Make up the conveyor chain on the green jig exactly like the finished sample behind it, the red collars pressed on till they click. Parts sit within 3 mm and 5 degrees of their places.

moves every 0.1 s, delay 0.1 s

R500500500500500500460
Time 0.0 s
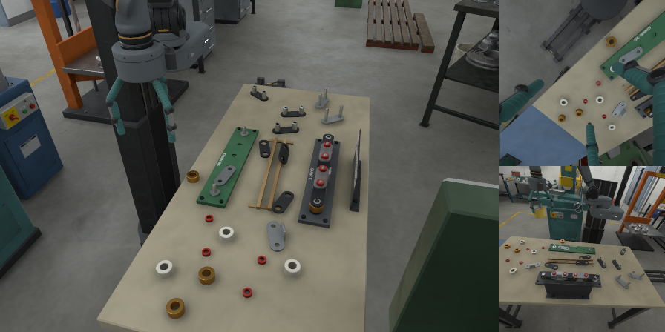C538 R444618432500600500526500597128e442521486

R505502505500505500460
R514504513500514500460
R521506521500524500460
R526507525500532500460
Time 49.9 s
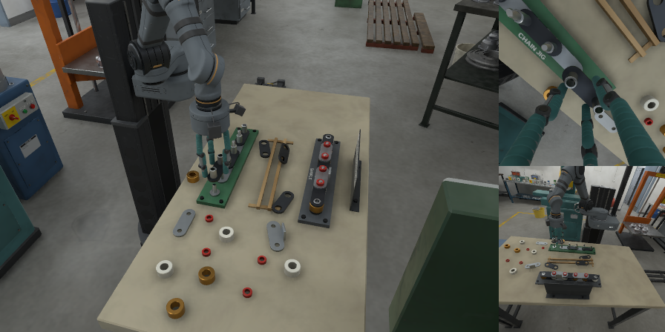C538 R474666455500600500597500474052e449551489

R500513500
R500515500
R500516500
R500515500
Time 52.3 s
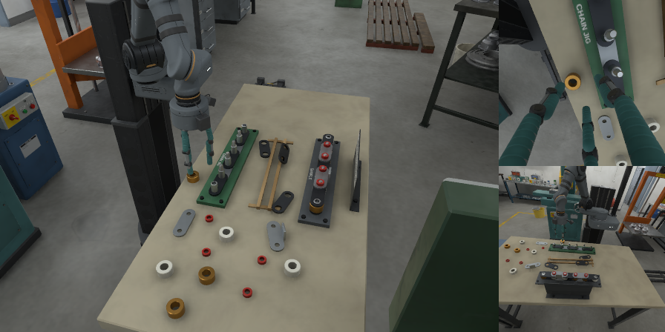C538 R459668464500600500597500523062e439547495

R491513505500490500500
R497504502
hold
hold
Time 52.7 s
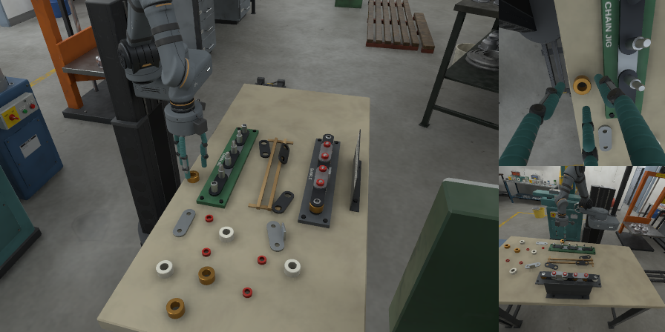C538 R456672466500600500593500536062e438549493

R500508500500500500491
R500517500
R501520500
R501517500
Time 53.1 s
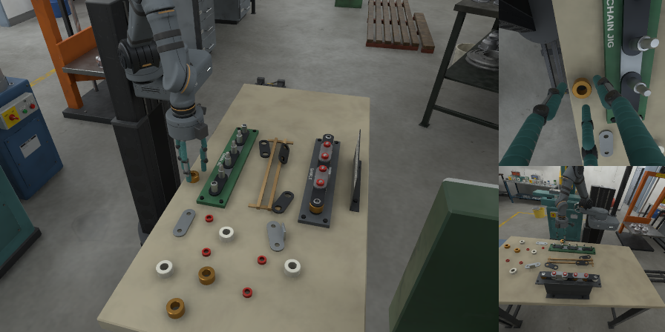C538 R456677466500600500593500536053e439551491

R500509501e508504492
Re505500496
R501500500500500500500
R500500500
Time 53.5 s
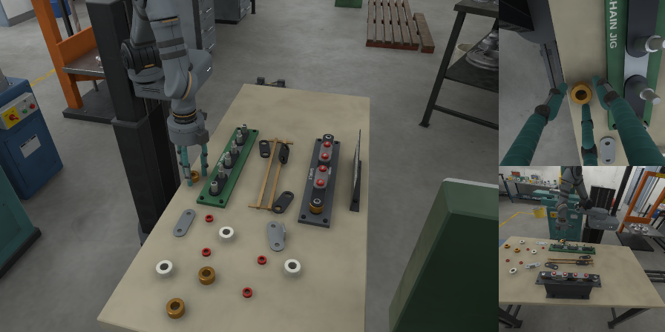C538 R456681466500600500593500536053e442553488

R499500500500500500479
R500500500
hold
hold
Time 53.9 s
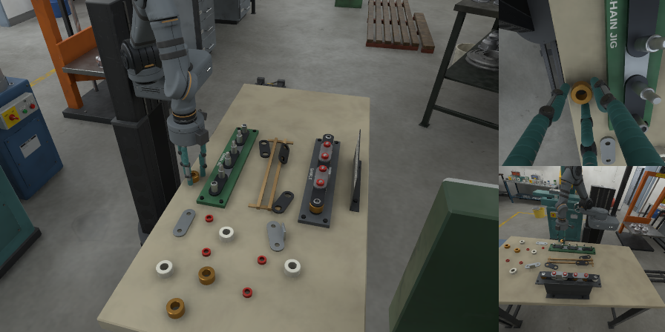C538 R456681466500600500593500536041e442553487

hold
hold
R500498500
R502487502
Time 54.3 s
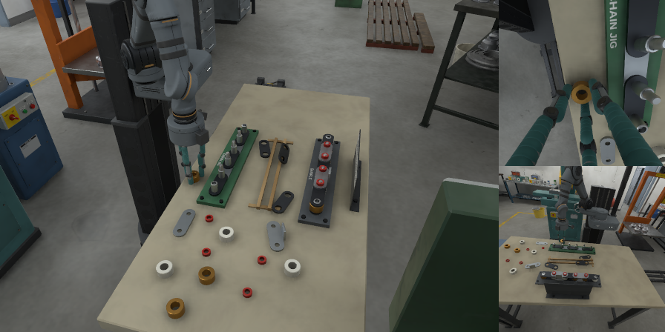C538 R456681466500600500593500536037e442553487

R506475506
R514468513500497500500
R523468520501493501500
R532472527501488501500
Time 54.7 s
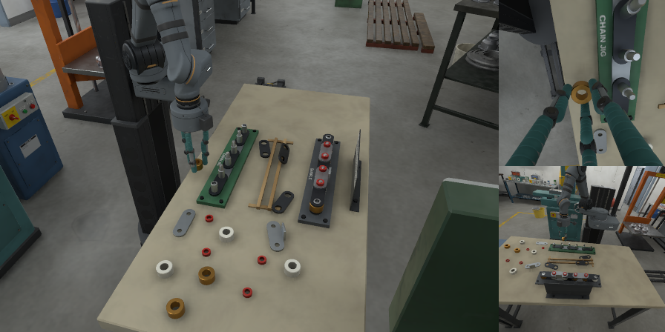C538 R462668472500600500591500540037e441546498

R539476533500485500500
R542484537500485500500
R541493537501486500500
R535500530501489500500
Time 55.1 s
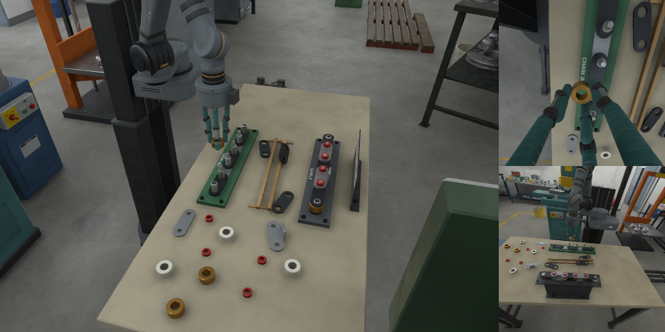C538 R480660487499600499580501560037e448542509

R526502522501493499500
R513502511501497499500
R503500504
R500500500
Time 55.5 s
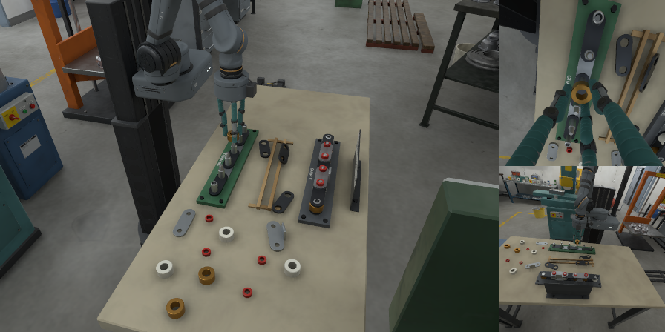C538 R487661493499600500576500565037e453542511

hold
hold
R500503499
R500508499
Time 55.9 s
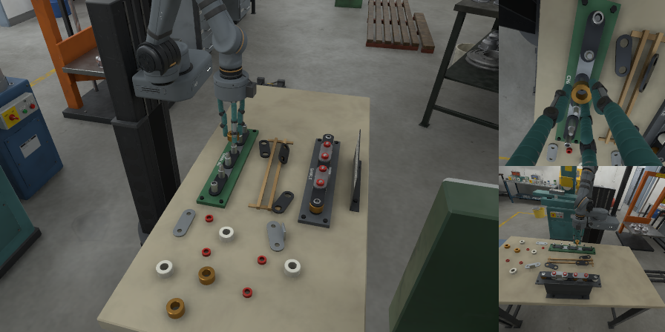C538 R487662493500600500576500565037e454543511

R501511499
R500512500
R500510500
R499509500
